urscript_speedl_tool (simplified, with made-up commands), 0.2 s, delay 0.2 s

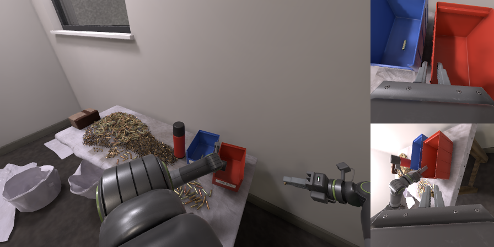R 395 504 335, -53 57 63, 68 73 -9, 7. L 173 663 548, 25 77 59, 92 -1 -38, 22. Camera 761, 0 57 82, 100 0 0

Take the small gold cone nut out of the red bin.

right: speedl(in_tool([0.000, 0.000, 0.000, 0.00, 0.00, 0.00]), a=5)
right: rq_move(255)
left: speedl(in_tool([0.013, 0.000, -0.058, 0.00, 0.00, 0.00]), a=5)
left: rq_move(205)
